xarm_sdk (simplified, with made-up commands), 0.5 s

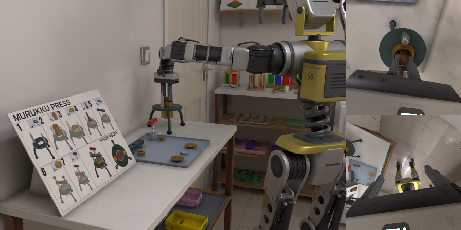R 401 -44 504, 0 0 -100, 0 -100 0, 110. L 542 420 151, 0 0 -100, 74 67 0, 21. Base. Camera -1138 888 486, 93 -28 -23, -29 -96 0
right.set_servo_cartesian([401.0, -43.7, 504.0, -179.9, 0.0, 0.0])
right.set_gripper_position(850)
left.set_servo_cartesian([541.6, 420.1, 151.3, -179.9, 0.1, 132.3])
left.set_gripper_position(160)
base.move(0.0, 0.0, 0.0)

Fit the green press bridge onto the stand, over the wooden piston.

right.set_servo_cartesian([401.2, -43.6, 503.9, -180.0, 0.0, 0.0])
left.set_servo_cartesian([541.6, 420.0, 153.2, -179.9, 0.0, 132.3])
left.set_gripper_position(276)
base.move(0.0, -0.1, 0.0)
